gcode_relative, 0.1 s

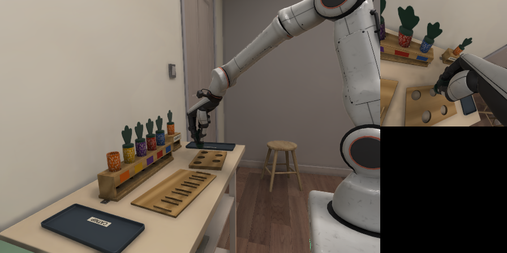R 615 -236 864, 0 -1 -100, 91 -41 0, 0, tips 21 55 176, 33 73 177, 9 74 177, -14 57 86, -30 57 78. Base. Camera 227 621 1103, 44 -88 -19, -90 -44 -4

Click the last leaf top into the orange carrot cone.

G91 G1 X2.6 Y16.5 Z16.9 A-0.1 B0.0 C1.3 S0.0
M100 (thumb) 0.0 3.0 -2.0
M100 (index) -0.1 -1.8 -1.1
M100 (middle) -0.1 -1.3 -1.7
M100 (ring) 0.1 0.1 -1.0
